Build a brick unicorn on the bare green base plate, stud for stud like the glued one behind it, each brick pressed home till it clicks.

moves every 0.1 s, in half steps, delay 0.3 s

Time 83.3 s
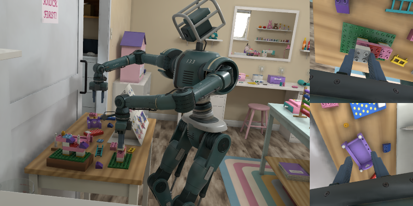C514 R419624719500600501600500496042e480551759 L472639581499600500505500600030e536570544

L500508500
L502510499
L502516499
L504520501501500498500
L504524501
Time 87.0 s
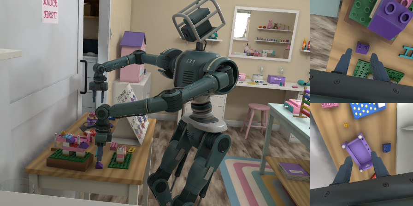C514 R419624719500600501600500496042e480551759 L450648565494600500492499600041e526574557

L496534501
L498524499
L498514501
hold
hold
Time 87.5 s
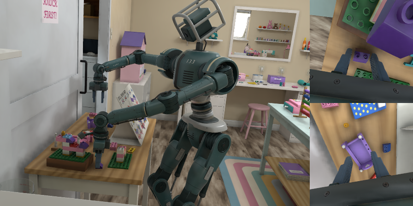C514 R419624719500600501600500496042e480551759 L448657565494600500492499600041e523578565

L500498500498500501460
hold
L500500500500500500500
hold
hold
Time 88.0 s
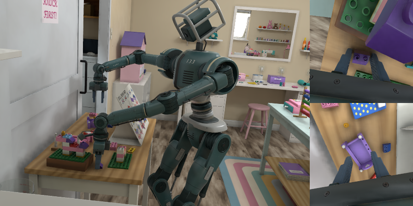C514 R419624719500600501600500496042e480551759 L448658565494600500492500600036e522579566

hold
L500482500500494500500
L502460501500484500500
L504436501500462500500
L507424504500440500500
L513422509500428500500
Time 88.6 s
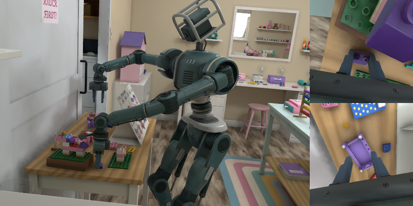C514 R419624719500600501600500496042e480551759 L448657565494600500491500600031e523578565

L519428516501422498500
L531442525501420498500
L544458534500420500500
L555478541500420500500
L560494546500420500500
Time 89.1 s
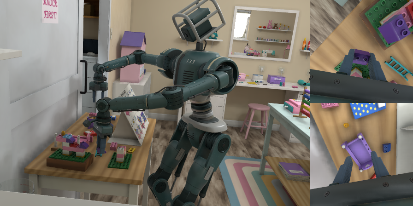C514 R419624719500600501600500496042e480551759 L450639567495600497443499582031e526570555

L563510549502426499500
L560518546502436499500
L547520537499456498500
L531520525499476498500
L514512513
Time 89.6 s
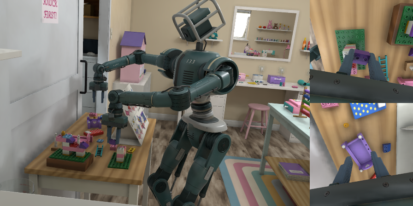C514 R419624719500600501600500496042e480551759 L465634578497600495403499526031e533570547

hold
L500500500
hold
L500502500
L500506500
L500510500
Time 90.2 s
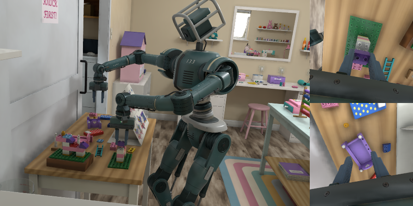C514 R419624719500600501600500496042e480551759 L472637583499600495400499505031e535573546

L500510500
L499508498
L499506498
L500508500
L501512502
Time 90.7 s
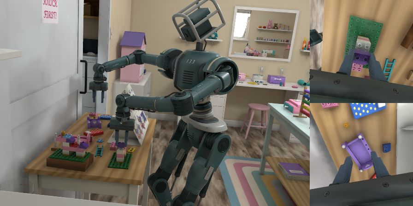C514 R419624719500600501600500496042e480551759 L472639583499600495400499505031e535573546

L502516501499498498500
L502516501
hold
hold
L502506501
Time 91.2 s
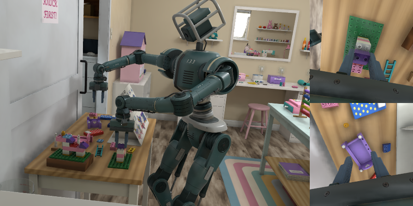C514 R419624719500600501600500496042e480551759 L472640583499600495400500504031e535574546

L500502500500500500500
L500500500
hold
hold
L500500500500500500514
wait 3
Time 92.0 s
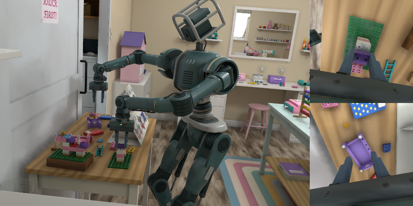C514 R419624719500600501600500496042e480551759 L472640583499600494400500504031e535574546

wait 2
L500490500
L500472500
L504450499
L509428495502500499500e504462482
L529420484e522458467
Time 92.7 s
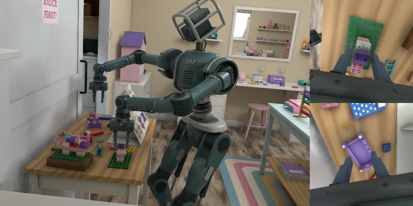C514 R419624719500600501600500496042e480551759 L472640583499600494400500504045e535574546

L555424467504500499500e551462449
L583446453
L599470444504500499500
L606492440504500499500
L606506440506500498500
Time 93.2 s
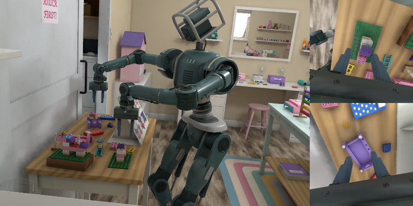C514 R419624719500600501600500496042e480551759 L478623580500600496400500504045e540565539

L599514444
L585522454
L563522464501500498500
L543520476
L525514485
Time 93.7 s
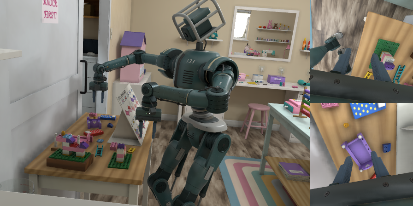C514 R419624719500600501600500496042e480551759 L504620565499600499400499504045e569563526

L511508495
hold
L500500500
hold
B500500501
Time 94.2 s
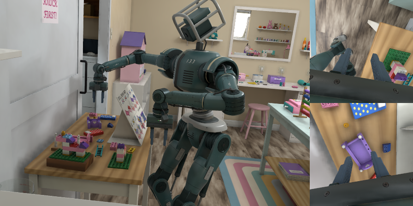C514 R419624719500600501600500496042e480551759 L514624559500600500400500504045e581563524

B499499504
B497497507
B496496511
B495495514
B495495516
B495494516
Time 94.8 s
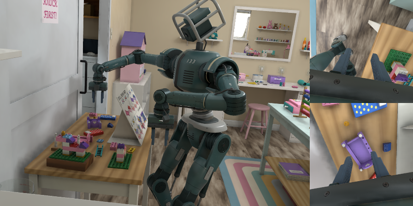C514 R418624718500600501600500497042e479551759 L516624559500600500400500503045e582563524

B496495515
B496496512
B497497509
hold
L500500500
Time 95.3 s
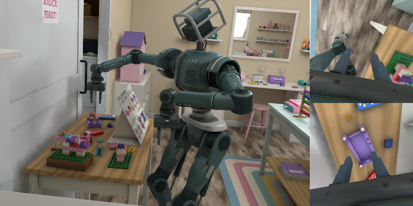C514 R416624713500600501600500503042e474551758 L522624560500600500400500497045e590563529

hold
hold
B502502495
B505505485
B506506483
hold
